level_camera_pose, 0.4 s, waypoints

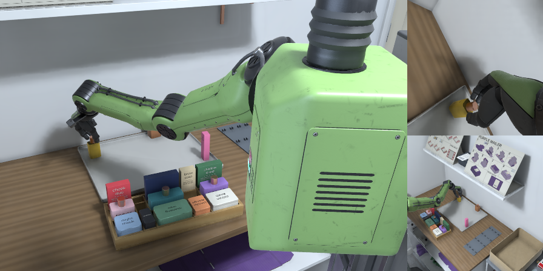R -345 584 1044, 23 94 25, -75 1 66, 29, tips 15 25 124, 24 68 125, 6 69 125, -10 40 66. Base. Camera 662, 1 48 88, 100 -2 0
R414646511523594525425501566029t500500500i500500500m500500500r500500500 B500500500

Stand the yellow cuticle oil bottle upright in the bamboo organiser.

R414646511523594526425500566029t500500501
